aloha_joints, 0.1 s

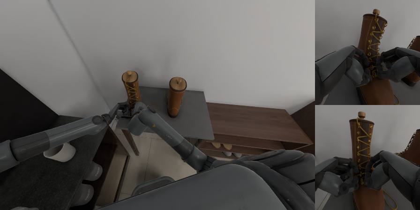R joints 8 8 -33 114 148 71 -97, 557 9 102, 52 30 -80, 75 -60 27, 0, tips 17 38 108, 24 52 110, 6 45 65, -13 42 58. L joints 50 62 -78 108 128 11 3, 567 39 91, 5 -85 -52, -98 7 -21, 1, tips 17 -34 108, 25 -60 109, 6 -44 75, -13 -40 67. Torso joints 633. Base. Camera 125 -20 629, 62 -17 -76, -27 -96 0
[0.869, 1.087, -1.358, 1.876, 2.228, 0.194, 0.050, 0.01, 0.017, -0.034, 0.108, 0.025, -0.060, 0.109, 0.006, -0.044, 0.075, -0.013, -0.040, 0.067, 0.133, 0.143, -0.580, 1.993, 2.588, 1.234, -1.685, 0.00, 0.017, 0.038, 0.108, 0.024, 0.052, 0.110, 0.006, 0.045, 0.065, -0.013, 0.042, 0.058, 0.633, 0.000, 0.000, 0.000]

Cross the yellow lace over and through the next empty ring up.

[0.870, 1.083, -1.361, 1.874, 2.230, 0.197, 0.048, 0.01, 0.017, -0.034, 0.108, 0.025, -0.060, 0.109, 0.006, -0.043, 0.075, -0.013, -0.040, 0.067, 0.133, 0.143, -0.580, 1.992, 2.588, 1.234, -1.685, 0.00, 0.018, 0.043, 0.106, 0.023, 0.046, 0.106, 0.006, 0.044, 0.065, -0.013, 0.042, 0.058, 0.633, 0.000, 0.000, 0.000]
